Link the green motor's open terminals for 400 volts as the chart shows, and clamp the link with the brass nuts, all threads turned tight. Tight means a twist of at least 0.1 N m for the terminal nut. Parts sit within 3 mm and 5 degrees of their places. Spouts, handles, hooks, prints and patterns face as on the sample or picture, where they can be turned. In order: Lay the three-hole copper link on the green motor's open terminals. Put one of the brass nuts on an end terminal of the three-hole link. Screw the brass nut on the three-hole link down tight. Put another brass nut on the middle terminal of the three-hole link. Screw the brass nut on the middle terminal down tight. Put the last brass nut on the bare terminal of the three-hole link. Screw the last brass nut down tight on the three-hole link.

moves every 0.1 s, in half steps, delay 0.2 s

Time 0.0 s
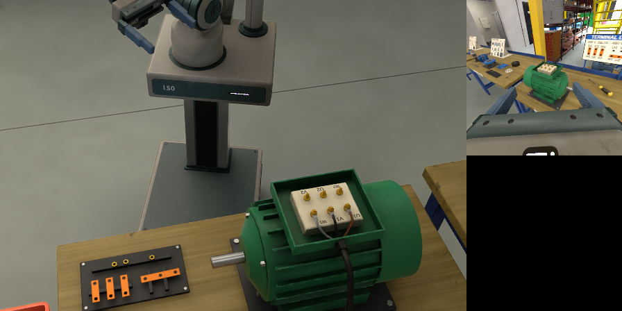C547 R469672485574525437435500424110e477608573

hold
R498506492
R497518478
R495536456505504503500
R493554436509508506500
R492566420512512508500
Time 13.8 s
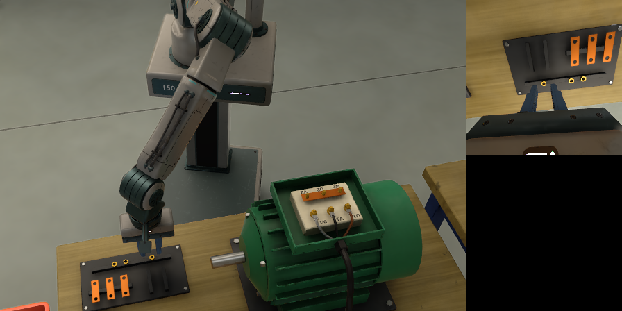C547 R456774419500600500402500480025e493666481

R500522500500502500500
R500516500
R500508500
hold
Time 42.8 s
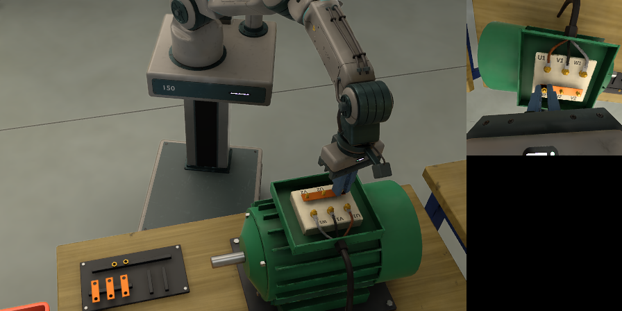C547 R555715421501600500411500455010e527655505

R498500500500498500510
R498500500500490500508
R498500500502452500500
R500500500502412500500
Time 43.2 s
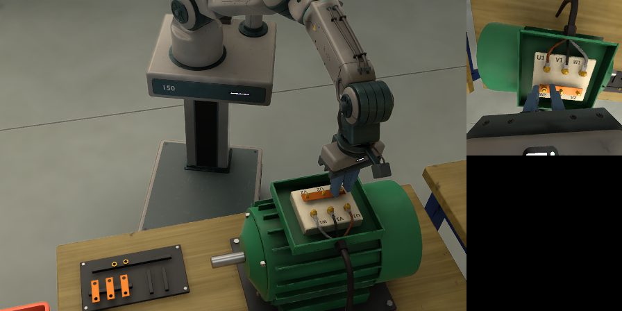C547 R555715421500600500411500455019e528655505

R498498500502390500500
R498498502502384502500
R500500502502382502500e491496496
R500500500502380500500
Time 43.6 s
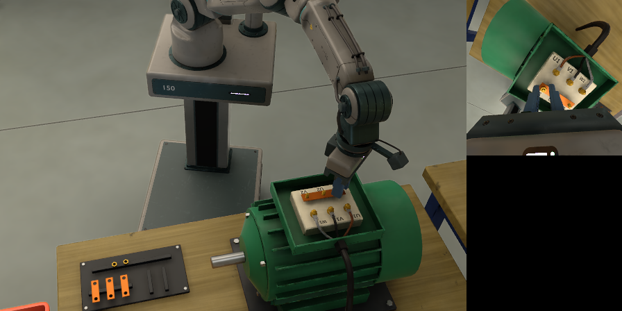C547 R555715422500600500452500412018e526654504

R500500500504380499500
R498498500504380499500
R498500500502382502500
R500500500502382500500
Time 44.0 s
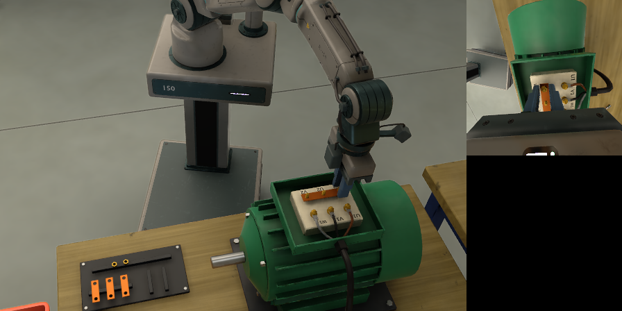C547 R555714422500600500534500406018e523652503

R500498500502382500500
R498498498502380500500
R498500500502380502500
R500500500502380502500
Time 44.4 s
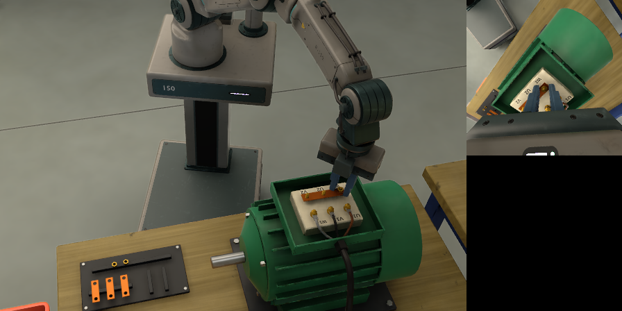C547 R555714422500600500592500462018e519651502

R500500500502382502500e491498494
R500500500504382499500
R498500500504382499500
R498500498502382500500
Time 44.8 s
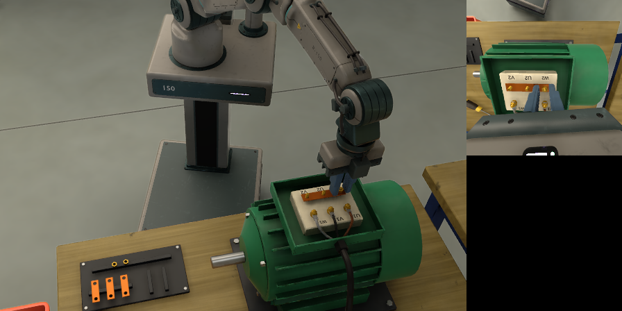C547 R555714422500600500590500543018e516650500

R500500500502380500500
R500498502502380502500
R500500500502382502500
R500500500502382500500
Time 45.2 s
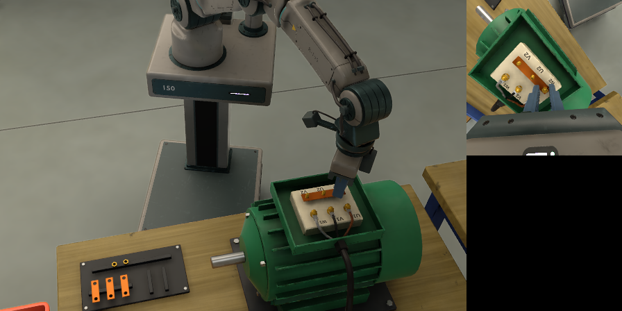C547 R555714422500600500528500596018e513650499

R498500500502380500500
R498500500502384500500
R500500500502404500500
R500500500502430500500
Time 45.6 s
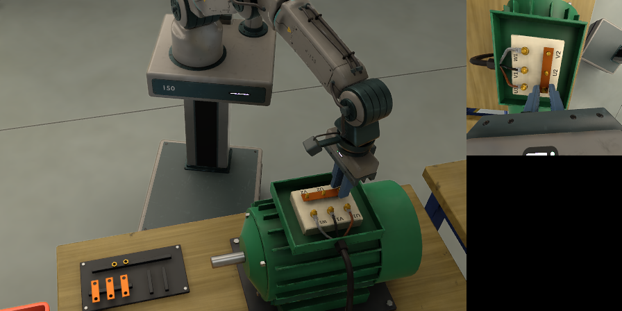C547 R555714422500600500447500585018e509650497

R500500500500462500500
R500500502500486500500
hold
R500498500500500500482
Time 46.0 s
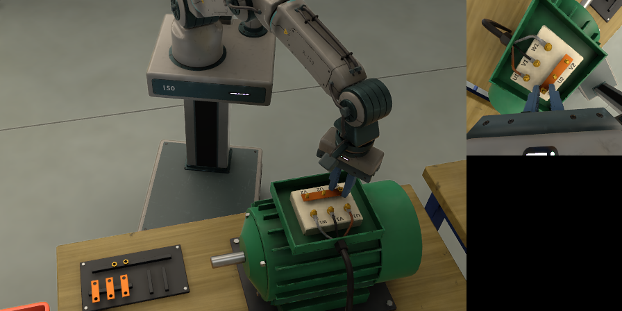C547 R555714422500600500417500555018e507650495

hold
hold
hold
hold
hold
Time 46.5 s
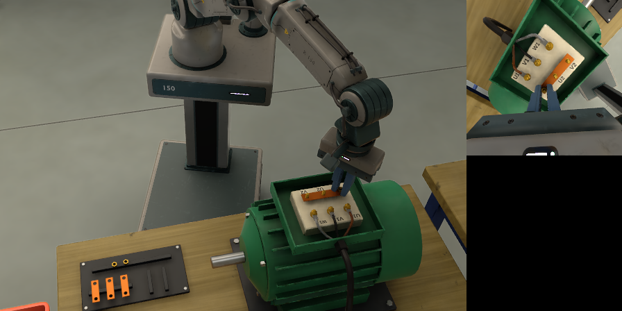C547 R556714422500600500417500555010e507650495

R498500500500546500500
R500500500498590500500
R500500500498614500500
R500500500498614500500e523500512
R500500500498614500500
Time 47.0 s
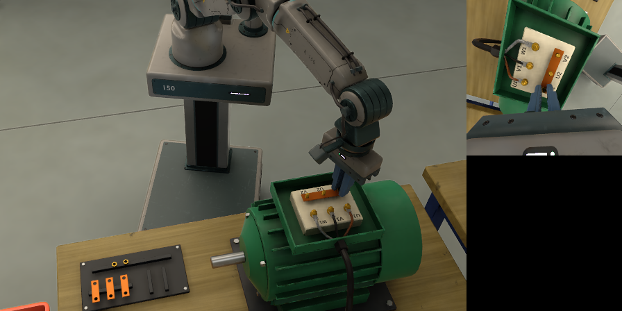C547 R555714422500600500444500583010e508650496

R500500500498614500500
R500500500496614501500
R500500498496614501500
R500500498496614501500
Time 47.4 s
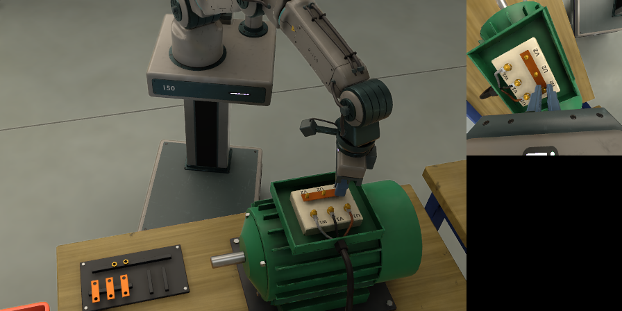C547 R555714422500600501521499598010e512650498

R500500498496614501500
R500500498496614501500
R500500498496616499500
R500500498496616499500
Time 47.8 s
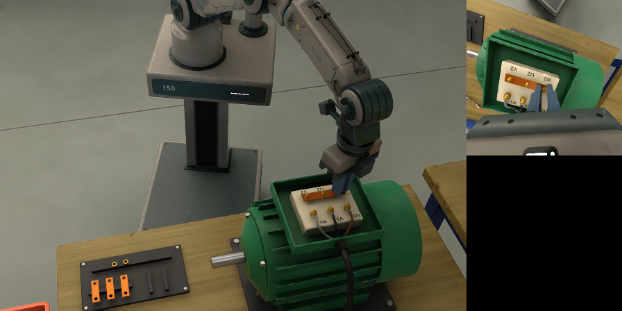C547 R555715422500600500585500552010e515650500

R500500498496614501500
R500500498498614500500
R500500498498614500500
R500500498496614501500
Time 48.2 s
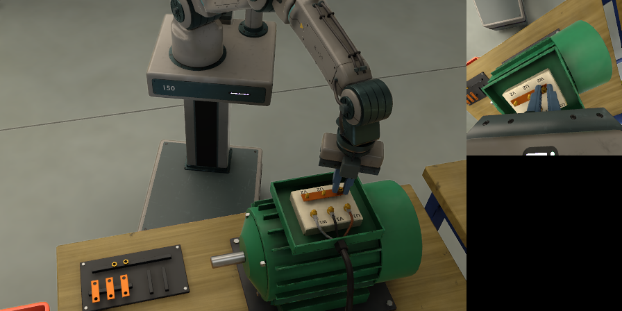C547 R556715422500600500597500475010e518650501

R500500498496614501500e522508510
R500500498496614501500
R500500498498614500500
R500500498498614500500
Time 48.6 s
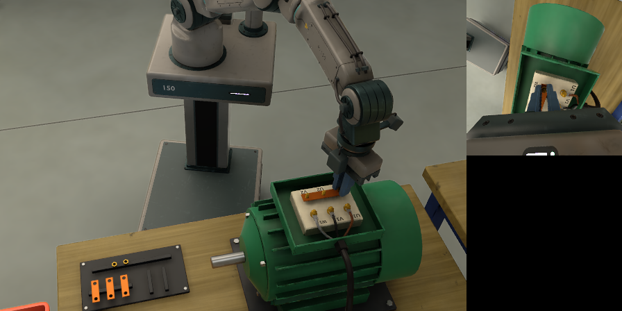C547 R556715422500600500549500413010e522652503

R498500498496614501500
R498500500496614501500
R498500500496616501500
R500500500498616500500
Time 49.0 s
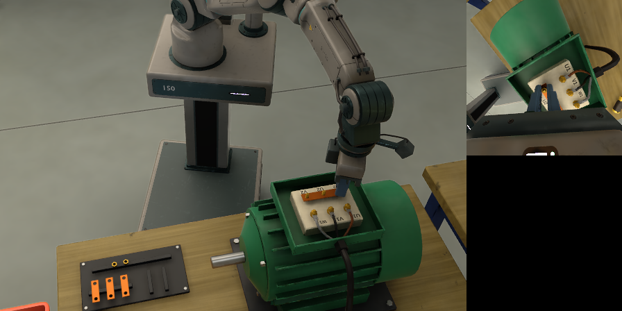C547 R555715422500600500471500404010e525654503

R500500500498608500500
R500500500498570500500
hold
hold
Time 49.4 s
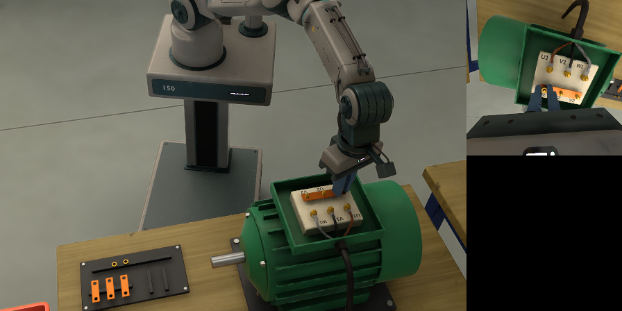C547 R555715422500600501413501451010e527655504

hold
R500500500498498500510
R500500500500488500508
R498500500500452500500
R498500500502414500500
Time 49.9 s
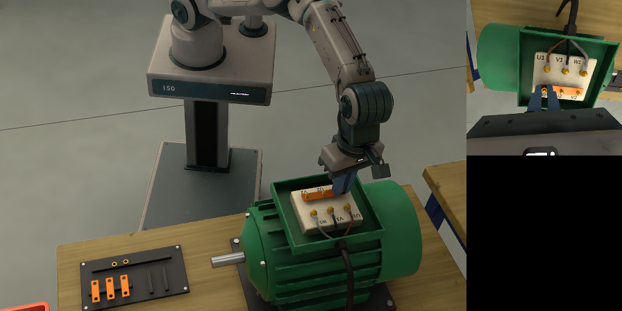C547 R555715422500600500410500455018e528655505

R498498500502390502500
R498498500502382502500e491494496
R500500500502380500500
R498500500504382499500
